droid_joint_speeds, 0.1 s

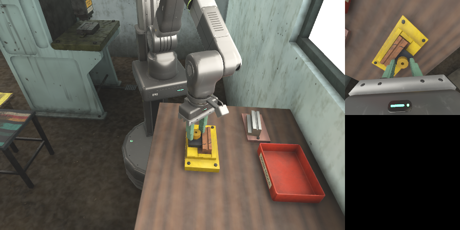R joints -3 41 80 0 59 161, 589 -41 73, -1 0 -100, 36 -93 0, 40. Torso joints 437. Camera 1046 -267 568, -73 24 -65, 31 95 0

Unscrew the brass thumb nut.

[0.00, 0.00, 0.00, 0.00, 0.00, 0.00, 1.00, 0.000]
